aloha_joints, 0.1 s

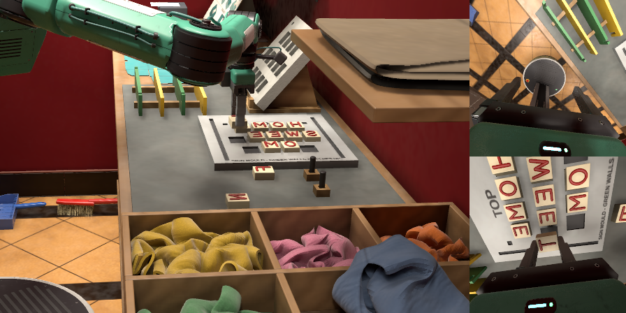R joints 68 70 -76 114 -100 86 70, 500 -379 81, 0 0 -100, -44 -90 -1, 41. L joints 103 33 -79 132 109 -95 111, 358 82 284, 0 0 -100, 17 -99 0, 110. Torso joints 612. Base. Camera -531 -1686 636, 58 73 -37, 80 -60 4
[1.789, 0.568, -1.387, 2.302, 1.910, -1.665, 1.934, 1.00, 1.179, 1.221, -1.330, 1.994, -1.747, 1.500, 1.214, 0.37, 0.612, 0.000, 0.000, 0.000]

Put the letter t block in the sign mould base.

[1.789, 0.569, -1.387, 2.302, 1.910, -1.665, 1.933, 1.00, 1.155, 1.224, -1.339, 1.982, -1.764, 1.480, 1.234, 0.28, 0.612, 0.000, 0.000, 0.000]
